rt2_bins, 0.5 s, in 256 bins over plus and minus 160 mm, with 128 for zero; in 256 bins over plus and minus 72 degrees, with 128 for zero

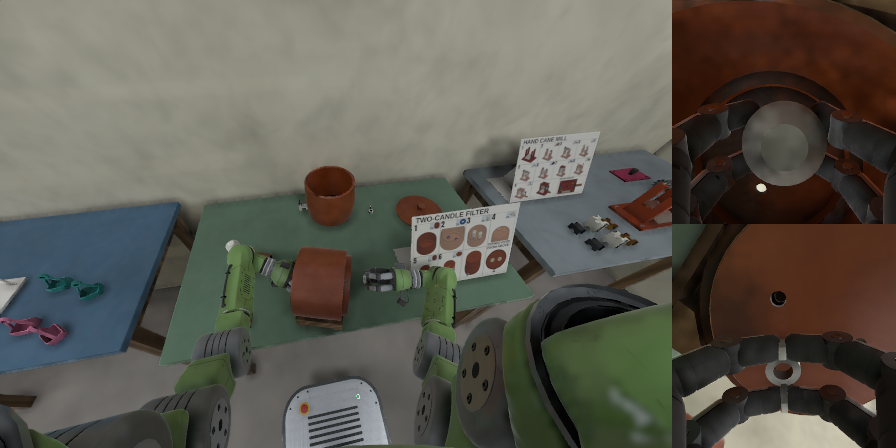R 429 -167 107, 21 98 -7, -61 19 77, 0, tips 18 -8 130, 18 7 130, -18 7 130, -18 -8 130. L 451 -1 81, -34 -86 -38, 94 -30 -18, 29, tips 18 23 145, 18 -23 145, -18 -23 146, -18 23 145. Base. Head -10 50. Camera 109 -14 803, 63 -11 -77, -17 -98 0

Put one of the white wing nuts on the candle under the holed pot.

0 128 128 128 128 128 128 255 128 128 128 128 128 127 128 128 128 128 128 128 128 125 127 128 128 128 225 128 128 128 128 128 128 128 128 127 128 128 128 128 128 128 128 128
